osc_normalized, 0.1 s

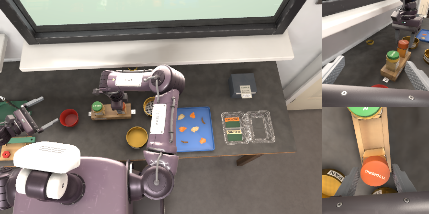R 474 -61 103, 0 0 -100, 100 -5 0, 58. L 421 237 222, 58 -78 -25, -81 -56 -15, 110. Base. Camera -5 -229 1309, 36 -2 -93, -5 -100 0

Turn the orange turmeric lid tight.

[0.000, 0.000, 0.000, 0.001, 0.001, 0.314, -0.06, 0.000, 0.000, 0.000, 0.000, 0.000, 0.000, -1.00, 0.000, 0.000, 0.000]
